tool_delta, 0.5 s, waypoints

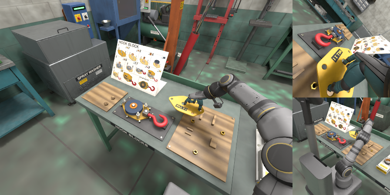R 243 495 439, 1 100 -1, -84 2 54, 41, tips 13 3 105, 12 76 106, 5 37 53. Base. Camera 589, 0 70 72, 100 0 0

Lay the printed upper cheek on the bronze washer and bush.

R593694488499501499485t502537493i504467496m500500500 B500500500
